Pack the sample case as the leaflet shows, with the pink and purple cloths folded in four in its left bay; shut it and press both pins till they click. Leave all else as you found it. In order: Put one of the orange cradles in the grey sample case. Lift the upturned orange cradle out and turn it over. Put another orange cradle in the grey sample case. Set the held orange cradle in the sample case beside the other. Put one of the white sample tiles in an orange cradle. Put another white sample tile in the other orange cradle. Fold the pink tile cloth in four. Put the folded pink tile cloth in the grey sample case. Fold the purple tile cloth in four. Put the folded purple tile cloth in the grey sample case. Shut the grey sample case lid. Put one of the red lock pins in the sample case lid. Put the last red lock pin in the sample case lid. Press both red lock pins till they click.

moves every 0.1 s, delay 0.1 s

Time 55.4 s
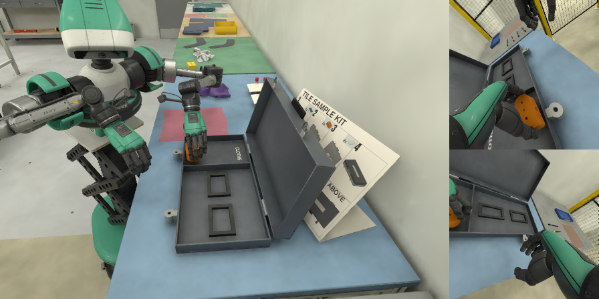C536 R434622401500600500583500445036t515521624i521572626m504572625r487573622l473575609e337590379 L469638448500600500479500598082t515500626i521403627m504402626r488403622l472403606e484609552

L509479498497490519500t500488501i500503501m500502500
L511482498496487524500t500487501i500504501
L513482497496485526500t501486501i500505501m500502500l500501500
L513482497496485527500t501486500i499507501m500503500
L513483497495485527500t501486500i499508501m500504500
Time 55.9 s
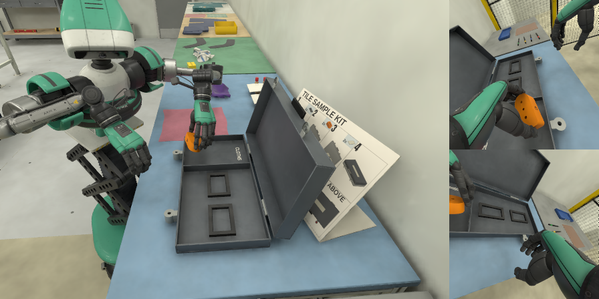C536 R434622401500600500583500445036t515521624i521572626m504572625r487573622l473575609e337590379 L472627446467594491462495592080t514497626i521402627m504403626r488404622l472404606e484608554

L512483497495485526500t501485500i499509501m500506500r500501500
R501498501501499499500t500498500i500502500m500502500r500502500l500502500 L512483498495485526500t501483500i500510501m500507500r500502500l500501501
R508492503504497496500 L512483498495485527500t500481499i500511501m500508500
R516484506509493492500 L511484497495485527500t500480499i500511501
R523477509513490488500t500497500i500503500m500503500r500503500l500503500 L510485497496486527500t500478499i500512501m501509500r500501500e497503508
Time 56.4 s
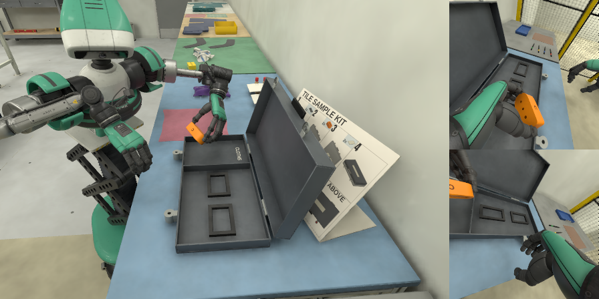C536 R435621401503600502584499446038t515520624i521573626m504574625r487574622l473576610e336590379 L477617444432567469444480580078t515496626i521403626m504403625r488406622l472405607e482611557

R527472510515489486500t500498500i500502500m500502500r500502500l500502500 L510485498496486527500t501476499i500513501m501510500r500502500l500501501
R529470511516488485500t500496500i500504500m500504500r500504500l500504500 L510484498495485526500t502475498i500514501
R530471511517487484500t500498500i500502500m500501500r500501500l500502500 L509485498495485526500t502474498i499515501m500511500
R531471511517487484500t500495500i500505500m500505500r500504500l500505500 L508484498495486527500t502472498
R531472511517488484500t500498500i500502500m500502500r500502500l500502500 L508484498496486527500
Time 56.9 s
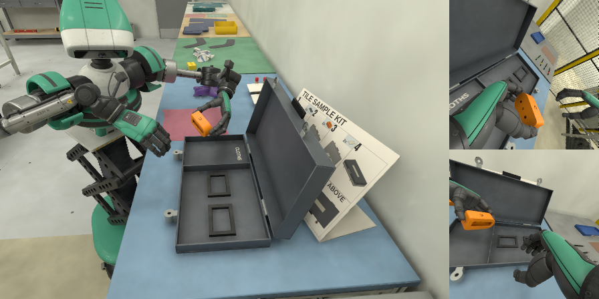C536 R448608407520594528592492461045t515517624i521577626m504577625r487578622l473580610e338590379 L482608442421530447439460568077t514496625i521404626m504403625r488408622l472406608e481614562

R531472511517488484500t500495500i500505500m500505500r500505500l500505500 L508484497496485527500t502470497i499517501m500512500
R531472511517488484500t500498500i500502500m500501500r500502500l500501500 L507484497495485527500
R532472511517488484500t500494500i500505500m500505500r500506500l500505500 L506484497495486527500t502468497i500518502
R532472511517488485500t500498500i500502500m500502500r500502500l500501500 L506483497495486526500t502467496i500519501m501513499
R532473511517488485500t500494500i500506500m500506500r500506500l500504499e535514501 L506484497496486526500
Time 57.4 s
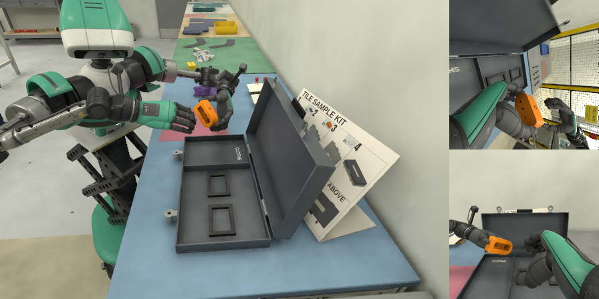C536 R467591415534570563594473479056t515511625i521583626m504582625r487583622l472586610e349594378 L487597439437483424450435557077t514495625i521404626m503403625r488408622l472406607e479616567

R530475511516488485500t500498500i500502500m500503500r500502500l500502499 L504485497496487524500
R524480508513491487500t500495500i500504500m500505500r500504500 L503488498496490519500
R517486506510494491500l501501500 L502491499497493514500
R509492504505497495500m500502500 L501495500499496507500
R503497502l500501500
